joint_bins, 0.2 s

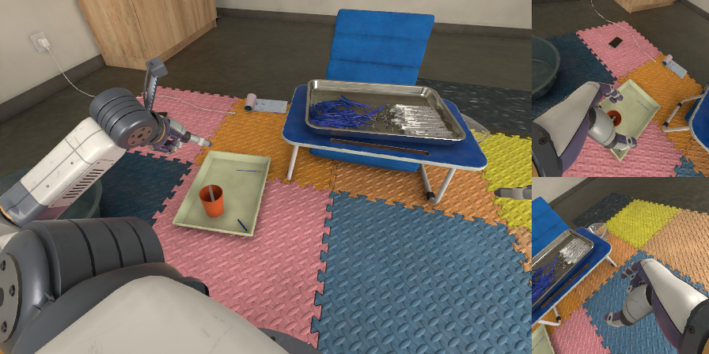R joints 69 42 -56 115 -128 77 -65, 591 -79 426, 22 73 -65, 84 -48 -25, 53, tips 15 1 124, 15 93 125, 6 44 75, -10 40 66, -21 39 60. L joints -44 50 65 141 47 -90 118, 352 508 366, 69 -19 -70, 2 -96 28, 79, tips 15 1 124, 23 -91 125, 6 -95 125, -10 -40 66, -21 -39 59. Torso joints 22. Base. Head 42 46. Camera 110 54 735, 51 47 -72, 67 -74 0

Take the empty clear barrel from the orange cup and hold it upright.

127 119 133 113 152 140 146 96 128 135 119 128 120 118 128 128 128 128 128 128 128 128 128 123 136 119 122 122 128 120 156 128 122 128 128 135 128 128 135 128 128 128 128 128 128 128 128 128 128 128 128 128
